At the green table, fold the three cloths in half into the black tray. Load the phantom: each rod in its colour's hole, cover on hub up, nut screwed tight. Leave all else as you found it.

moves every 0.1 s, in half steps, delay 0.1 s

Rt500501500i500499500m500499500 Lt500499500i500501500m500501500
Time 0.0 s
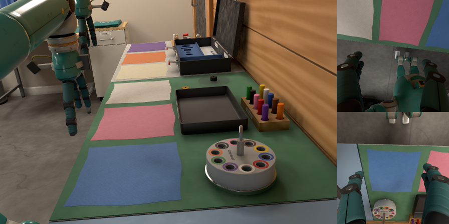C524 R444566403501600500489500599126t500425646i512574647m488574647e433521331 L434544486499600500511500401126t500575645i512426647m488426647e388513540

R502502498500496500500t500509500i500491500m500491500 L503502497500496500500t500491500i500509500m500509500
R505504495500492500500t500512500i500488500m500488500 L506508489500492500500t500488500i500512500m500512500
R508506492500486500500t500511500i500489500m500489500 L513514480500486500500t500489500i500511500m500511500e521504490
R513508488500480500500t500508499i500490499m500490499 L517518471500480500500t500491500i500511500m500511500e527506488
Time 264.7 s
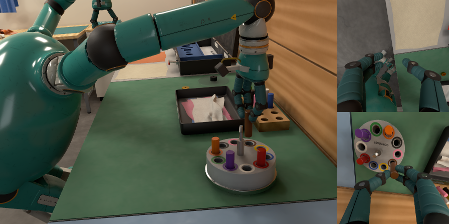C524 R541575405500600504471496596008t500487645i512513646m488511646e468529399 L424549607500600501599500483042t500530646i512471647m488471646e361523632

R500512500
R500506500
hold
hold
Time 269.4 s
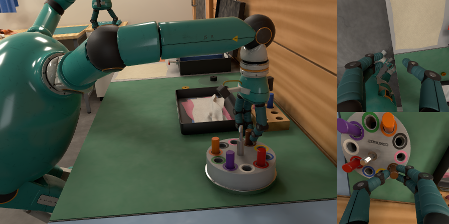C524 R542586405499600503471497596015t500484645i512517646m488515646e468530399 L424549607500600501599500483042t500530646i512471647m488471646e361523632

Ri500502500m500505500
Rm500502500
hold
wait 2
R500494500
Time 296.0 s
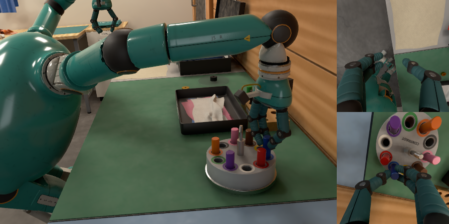C524 R547583389500600502461498592007t500489645i512512646m488513646e475533403 L424549607500600501599500483042t500530646i512471647m488471646e361523632

R500506500
R500506500
R500506500
R500508500
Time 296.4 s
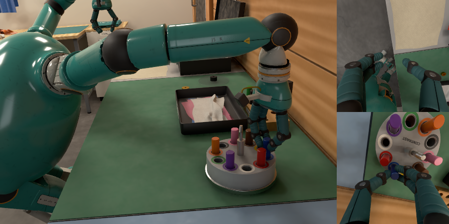C524 R547584389500600502461498592007t500489645i512512646m488513646e475533403 L424549607500600501599500483042t500530646i512471647m488471646e361523632

R500508500
R500506500
R500506500
R500506500
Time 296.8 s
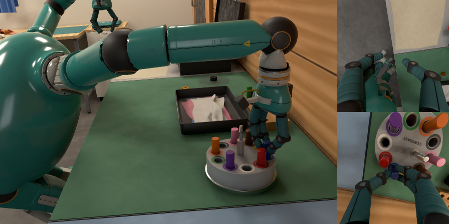C524 R547586389500600502461498592007t500489645i512512646m488513646e475533403 L424549607500600501599500483042t500530646i512471647m488471646e361523632

R500506500
R500508500
R500500500
hold
hold
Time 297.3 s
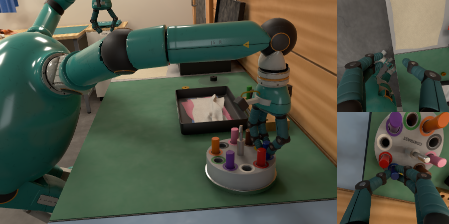C524 R547586389500600502461498592007t500489645i512512646m488513646e475533402 L424549607500600501599500483042t500530646i512471647m488471646e361523632

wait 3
Rt500509496i500493498m500491496
Rt500503499i500497499m500497499
Rt500499500i500501500m500501500
Rt500498500i500502500m500502500
Rt500497500i500503500m500503500
Rt500496500i500504500m500504500
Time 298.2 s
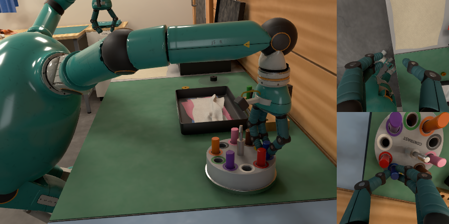C524 R547586389500600502461498592012t500486646i512514646m488516647e475533403 L424549607500600501599500483042t500530646i512471647m488471646e361523632

Rt500493500i500506500m500505500
Rt500495500i500504500m500503500
Rm500501500
hold
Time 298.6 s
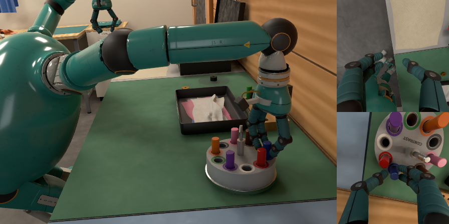C524 R547586389500600502461498592022t500480646i512519646m488519647e475533403 L424549607500600501599500483042t500530646i512471647m488471646e361523632

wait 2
R500494500
R500488500
R500482500
R500476500
